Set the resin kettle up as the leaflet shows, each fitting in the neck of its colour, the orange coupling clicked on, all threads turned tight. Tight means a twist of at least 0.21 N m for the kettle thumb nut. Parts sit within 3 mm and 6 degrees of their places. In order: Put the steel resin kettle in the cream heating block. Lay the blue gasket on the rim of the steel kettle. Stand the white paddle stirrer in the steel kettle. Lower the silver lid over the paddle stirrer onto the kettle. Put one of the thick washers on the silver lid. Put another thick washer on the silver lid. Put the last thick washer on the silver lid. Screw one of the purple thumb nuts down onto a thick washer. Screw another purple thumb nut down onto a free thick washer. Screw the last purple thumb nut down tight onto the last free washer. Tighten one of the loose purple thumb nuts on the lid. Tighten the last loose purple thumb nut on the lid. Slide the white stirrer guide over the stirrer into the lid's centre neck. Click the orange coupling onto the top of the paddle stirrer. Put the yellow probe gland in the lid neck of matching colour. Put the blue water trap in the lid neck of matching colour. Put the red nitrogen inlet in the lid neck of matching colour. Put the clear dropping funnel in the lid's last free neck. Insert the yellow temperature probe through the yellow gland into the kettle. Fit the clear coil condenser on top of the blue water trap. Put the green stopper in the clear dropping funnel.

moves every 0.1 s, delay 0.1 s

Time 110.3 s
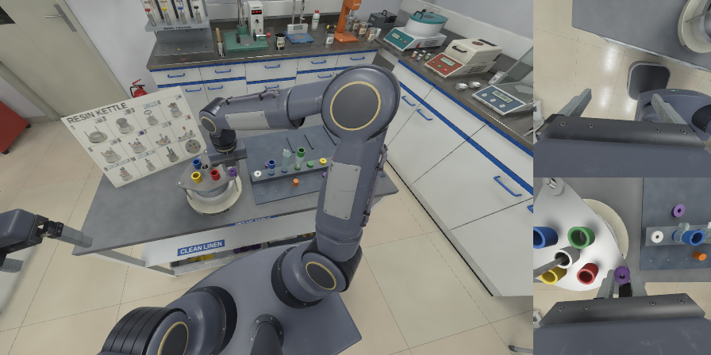C555 R466629344500600501600500508026e529539309 L388599271500600500593500537110e414544197 E478555

R501499499500553501500
R501499499500552501500
R501499499500553501500
R501499499500553501500
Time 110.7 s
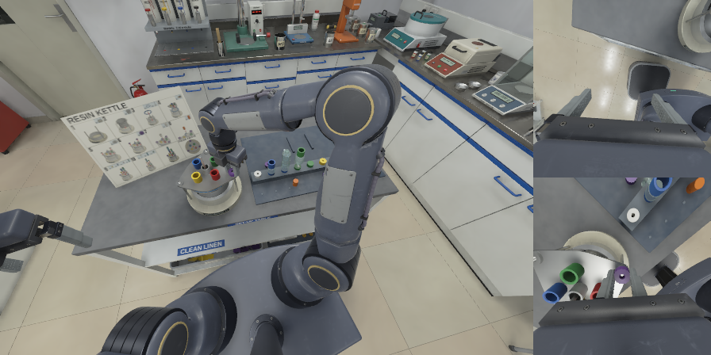C555 R466629344501600500576500434026e525538305 L388599271500600500593500537110e414544197 E478555

R501499499501551501500
R501499499501552501500e497498493
R501499499501552501500
R501499499501553501500
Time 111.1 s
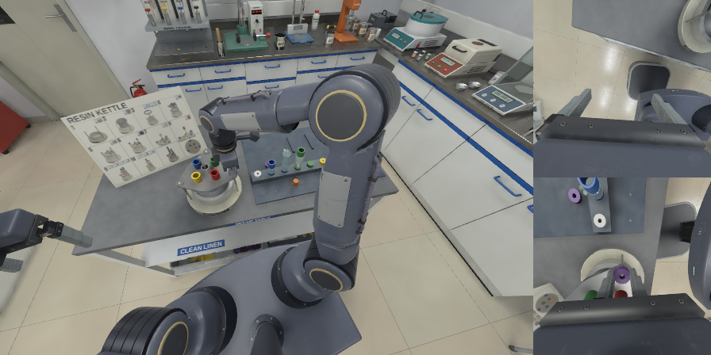C555 R466629344501600500508500400026e523537302 L388598271500600500593500537110e414544197 E478555

R501499500501549501500
R501499500501531501500
R501499500501511501500
hold
